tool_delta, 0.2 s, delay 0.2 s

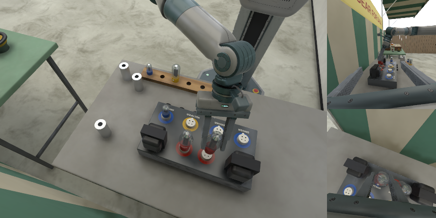R 136 527 201, -4 91 -42, -99 0 10, 45. L 509 448 178, -99 7 13, 12 -11 99, 128. Base. Camera 701, -2 85 53, 100 2 0

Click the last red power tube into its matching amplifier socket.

R489500523500500499490 L500500500500500500500 B500500500
